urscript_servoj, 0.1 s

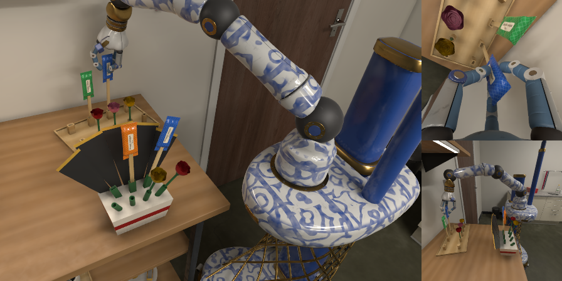R joints 54 54 -15 48 17 65 7, 414 -577 211, 16 -18 -97, 28 -93 22, 21, tips 0 -10 146, 20 11 146, -19 11 146. Torso joints 576. Base. Camera 663 442 762, -44 -65 -62, -87 47 12
servoj([0.9342, 0.9487, -0.2561, 0.8419, 0.2895, 1.1352, 0.1155])
rq_move(218)
set_thumb([0.000, -0.010, 0.146])
set_index([0.020, 0.011, 0.146])
set_middle([-0.019, 0.011, 0.146])
set_torso([0.576])
set_base([0.000, 0.000, 0.0000])

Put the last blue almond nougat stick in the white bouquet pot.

servoj([0.8924, 0.8597, -0.2662, 0.9169, 0.2798, 1.1370, 0.1474])
rq_move(244)
set_thumb([0.000, -0.002, 0.142])
set_index([0.009, 0.005, 0.141])
set_middle([-0.009, 0.005, 0.141])
